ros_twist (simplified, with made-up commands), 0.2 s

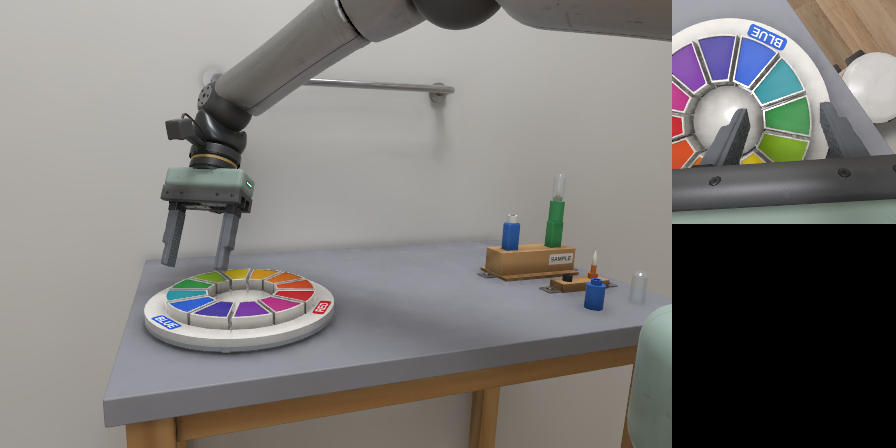R 542 449 846, -39 22 -89, 50 87 0, 64. Camera -70 452 1009, 94 -30 -19, -30 -95 2

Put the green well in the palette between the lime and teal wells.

twist: {linear: {x: -0.042, y: -0.038, z: 0.165}, angular: {x: 0.00, y: 0.00, z: 0.00}}
gripper: {position: 0.073}
